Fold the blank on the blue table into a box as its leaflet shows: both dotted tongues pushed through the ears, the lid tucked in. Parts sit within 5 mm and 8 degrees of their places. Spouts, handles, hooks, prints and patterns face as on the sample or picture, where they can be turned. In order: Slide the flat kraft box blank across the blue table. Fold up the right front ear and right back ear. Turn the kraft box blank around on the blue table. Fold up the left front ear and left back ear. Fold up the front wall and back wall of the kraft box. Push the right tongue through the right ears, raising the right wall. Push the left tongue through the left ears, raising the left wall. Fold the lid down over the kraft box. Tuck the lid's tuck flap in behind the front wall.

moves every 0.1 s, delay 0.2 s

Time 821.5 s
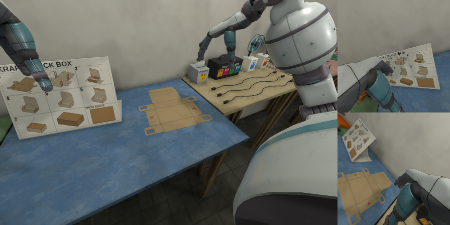C540 R548548389501600500425501567119t521486652i530630654m506630655e634576332 L417535328500600501574500433119t522514652i530370654m506370654e372506217 E452541

hold
B497499499
B490498495
B480495490
B469493485
B459490481
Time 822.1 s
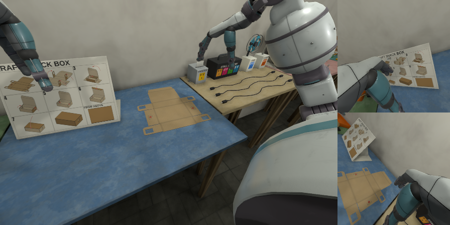C540 R548548388501600499425501567119t521486652i530630654m506630655e633576333 L418535328501600501574500433119t522514652i530370654m506370654e372505217 E452541

B450489477
B443487473
B437486470
B433485469
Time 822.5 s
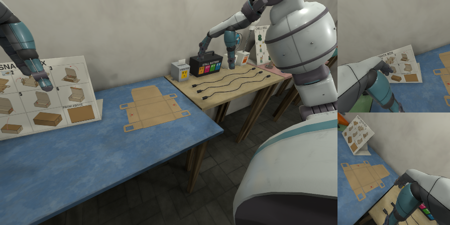C540 R548548389501600499425501567119t521486652i530630654m506630655e630576334 L418535328500600501574500433119t522514652i530370654m506370654e370505217 E452541

B431485468
B430485467
B430485467
B433486468
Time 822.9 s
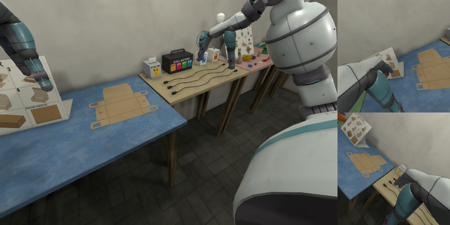C540 R548548389500600500425501567119t521486652i530630654m506630655e628576335 L417535328500600501574500433119t522514652i530370654m506370654e369506217 E452541

B437487470
B443488473
B450488476
B459490480
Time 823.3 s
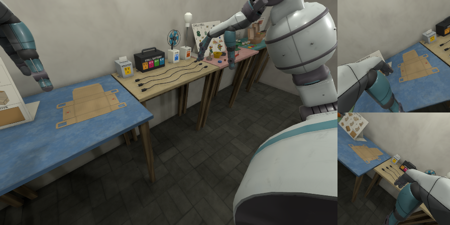C540 R548548389500600500425500567119t521486652i530630654m506630655e629576335 L417535328500600501574501433119t522514652i530370654m506370654e369506217 E452541

B468492484
B478495490
B488497495
hold
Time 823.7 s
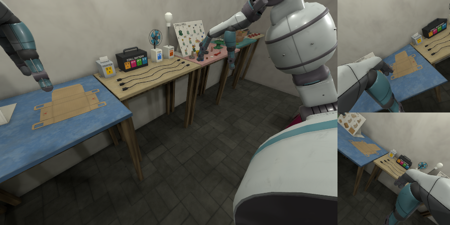C540 R548548389500600500425500567119t521486652i530630654m506630655e631576333 L417535328500600501574501433119t522514652i530370654m506370654e370506217 E452541

hold
hold
hold
hold
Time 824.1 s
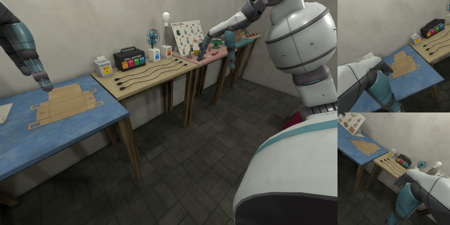C540 R548548389500600500425501567119t521486652i530630654m506630655e634576332 L417535328500600501574500433119t522514652i530370654m506370654e373505217 E452541

E503500
E520498
E550495
E585491
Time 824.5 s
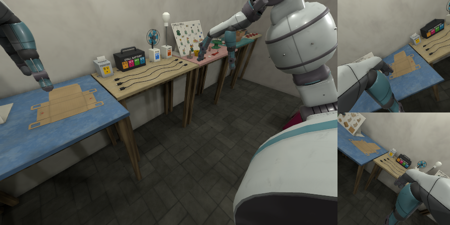C540 R549548388500600500426501567119t521486652i530630654m506630655e634576332 L418535328500600501574500433119t522514652i530370654m506370654e372506218 E453540

E614489
E629487
E625488
E604490
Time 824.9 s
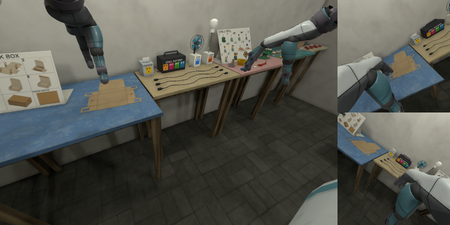C538 R599549363500600499452501588119t521486652i530630654m506630655e661577281 L456536350500600501547500412119t522514652i530370654m506370654e376506261 E472539

E569493
hold
hold
hold
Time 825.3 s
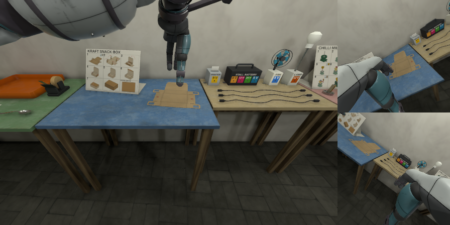C536 R646550311500600499492501600119t521486652i530630654m506630655e669577211 L509537357501600500508500400119t522514652i530370654m506370654e400507308 E496536

hold
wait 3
Lt500503499i500496498m500499499
Lt499512495i500484492m500491495
Lt500522487i500478486m500483489
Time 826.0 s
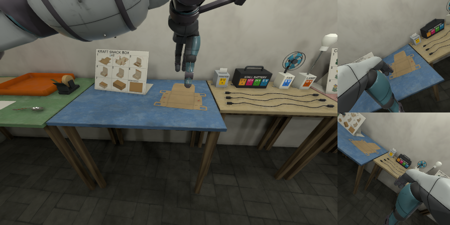C536 R648550306500600499495501600119t521486652i530630654m506630655e668578206 L513537357501600500505500400119t522514652i530370654m506370654e403507311 E498536

Lt500525483i500476481m500473481
Lt501520483i500483484m500481485
Li500490489m500491491
Lt499505494m500494494
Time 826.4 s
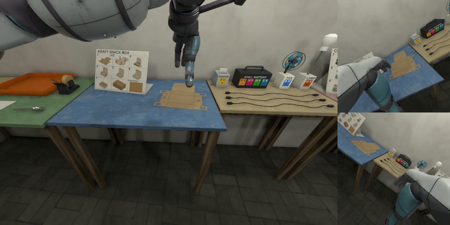C536 R648550306500600499495501600119t521486652i530630654m506630655e668578206 L513537357501600500505500400119t522537638i530347638m506349640e403507311 E498536

Lm500496496
R499500501t500501500i500499500m500499500 L500501501t499499500i500501501m500500501
R487504510501503504500m500499500 L496511514500502498500t500495504i500505505m500507507
R471510522502506508500t500506502i500496501m500498500 L490523531500504496500t501492508i500508508m500510510
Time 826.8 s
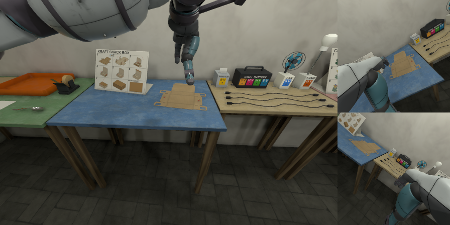C536 R648550306500600499495501600119t521486652i530630654m506630655e668578206 L513537357501600500505500400119t521544630i530340630m506340632e403507311 E498536

R460514531503507511500t500502501i500498501m500497500 L485532544499504495500t500489510i500510510m500511510e482529500
R457514534503507511500m500497500 L485534546499505495500t500489509i500511510m500506505e485528499
R458513532503508512500 L486533545500505494500t500490507i500506504m500506504
R459514530503508512500 L488532544500505494500i500506504m500504503
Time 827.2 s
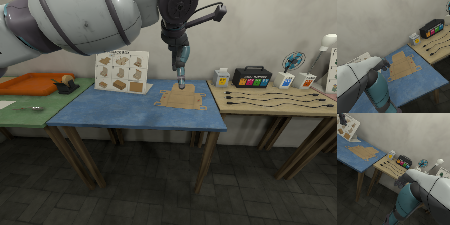C536 R636554316489599502503498600117t521490653i530627654m506628654e669576207 L510546369505600499500499400119t521535639i530349639m506351643e399515311 E498536

R458514531504508512500 L487533544500505494500t500499502m500503501
R458514532504508512500 L486533545500505494500t500509494i500499500m500501500e492527499
R458514532504508512500 L486534545501505494500t500505496i500502501m500501500e494525499
R458514531504508512500 L486533545501505494500t500500499e497524500
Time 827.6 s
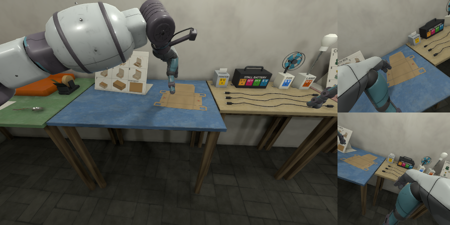C536 R618560329474596508515496599116t521490653i530626655m506627654e670572211 L504559388512599497492498400119t521528645i530356645m506356646e394527312 E498536

R458514531504508512500 L487533544501505494500t500497501
R458515531504508513500 L487533545500504494500t500498501
R458514532504508513500 L487533545500504494500t500497501
R458514532504508512500 L487533545501505495500t500495502i500502501m500502501
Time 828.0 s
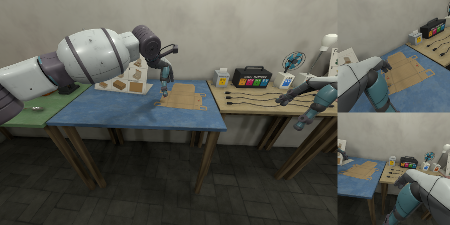C536 R600565342460590515527496596116t521490653i530626655m506626654e672562216 L499572406519598496485499401119t522530642i530357645m506357646e394537312 E498536

R459514531504508511500 L487532543501505495500t500499500i500499500m500500501e514522505
R460513529504508511500e494423532 L488531542501504494500t500499501i500499500m500499500e517519506
R460513528504508512500 L487530542501504494500t501500501i500499500m500499500
R459515529504508512500e481438548 L488532542500504495500
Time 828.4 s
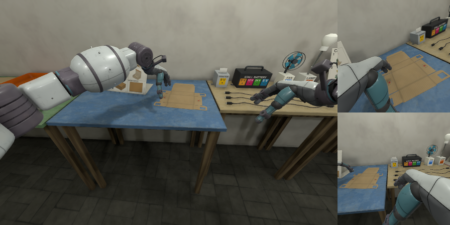C536 R583571355449582524538497592116t521490653i530626655m506626654e674538225 L494585423526596493478499403119t522527643i530358645m506357647e399547314 E498536

R464513526503507510500e479453547 L490528538500504496500t500499500
R472510520503505508500e484473536 L493522528501503497500t499500500
R484505511502503505500e491493522 L495512517
R493501504e497499509 L499503506501500499500
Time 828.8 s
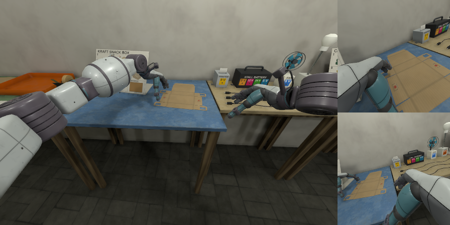C536 R567576365440573533548500588116t521490653i530626655m506626654e667511242 L489597439532594490472500404119t522526644i530357646m506357647e410554317 E498536

hold
L501500500
hold
hold
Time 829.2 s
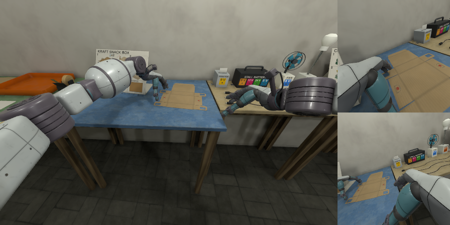C536 R564576368439571535549500587116t521490653i530626655m506626654e664509249 L489598442533594491471501404119t521527644i530357646m506357647e414556319 E498536

L500500500
hold
L499499500
L500499501
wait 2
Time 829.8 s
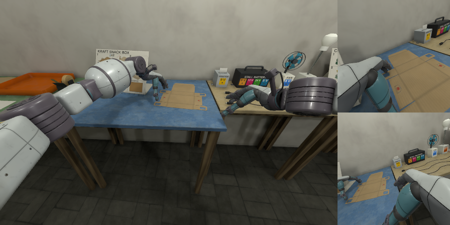C536 R564576368439571535549500587116t521490653i530626655m506626654e664509248 L488598442533594491471501404119t521527644i530357646m506357647e414556319 E498536

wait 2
R501500500
R503499500
R507499500501501500500
R510498500501502499500
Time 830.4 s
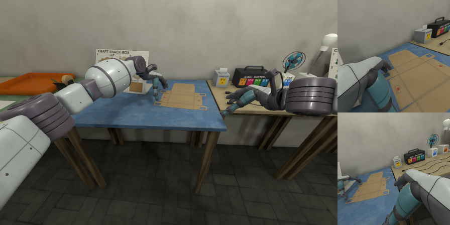C536 R564576368439571535549500587116t521490653i530626655m506626654e664509248 L489598442533594491471501404119t521527644i530357646m506357647e415556319 E498536

R513498499501503499500
R516498499501503499500e505503488
R520499499501503499500
R522498499501504499500
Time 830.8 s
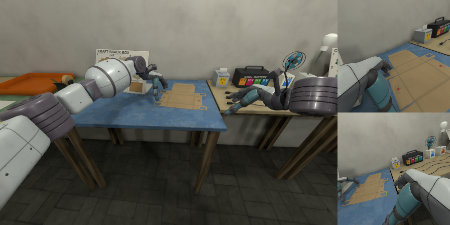C536 R568575368440571537551498586116t521490653i530626655m506626654e666511245 L489598442533594491471501404119t521527644i530357646m506357647e415556319 E498536

R523499498501505499500e507512484
R524499498501504499500e506513484 L500500500
R524499497501504499500e506515483
R524501496500505499500e508519481
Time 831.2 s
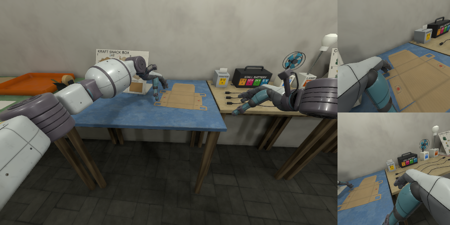C536 R577575367443571541556497583116t521490653i530626655m506626654e668515239 L489598442533594491471501404119t521527644i530357646m506357647e415556319 E498536

R523502496500505499500e506522484
R522504496500504500500e506524483
R520505496500504500500e505526485
R517506496500504500500e505529486
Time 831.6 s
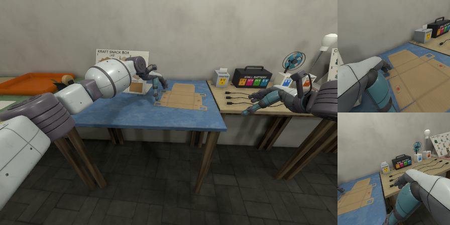C536 R587575366447571545561495579116t521490653i530626655m506626654e671523232 L489598442533594491471501404119t521527644i530357646m506357647e415556319 E498536

R513507496500503500500e502531488
R510508497500502501500e502531491
R506510497499501501500e500532493
R502510498499501501500e499534497
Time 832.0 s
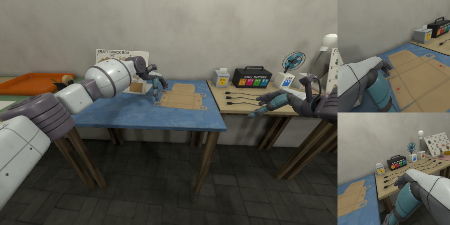C536 R594578365449571548565495576116t521490653i530626655m506626654e673535226 L489599442533594491471501404119t521527644i530357646m506357647e415556319 E498536

R497510499499500501500e498535500
R493509501e497534503
R489509501499498501500e495534506
R485509502499498502500
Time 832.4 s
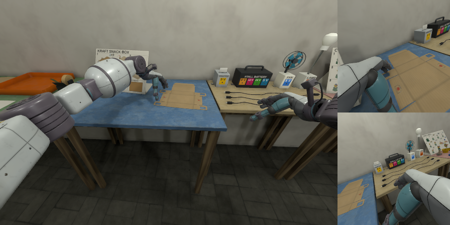C536 R595581364448571548566497575116t521490653i530626655m506626654e673548224 L488598442533594491471501404119t521527644i530357646m506357647e414556319 E498536

R483508503499497502500
R480507504499496501500
R478505504499496500500
R477504504500496500500
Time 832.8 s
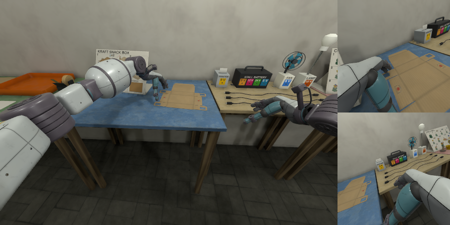C536 R589585364445570545563500577116t521490653i530626655m506626654e671562227 L489598442533594491471501404119t521527644i530357646m506357647e415556319 E498536

R476503504500495500500e491521516
R476502503500495501500e491516516
R477500503500495500500e491515516
R478500503500496500500e491515516
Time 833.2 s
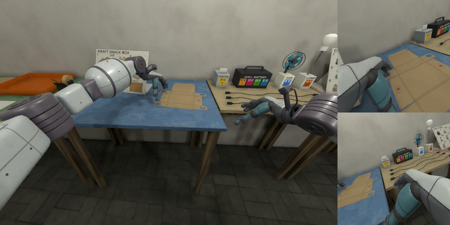C536 R580587366442571541558500581116t521490653i530626655m506626654e667573234 L489598442533594491471501404119t521527644i530357646m506357647e415556319 E498536

R480499503500496500500e492512515
R481500502500496500500e493510513
R484499502500497500500e494508511
R487499502500497500500
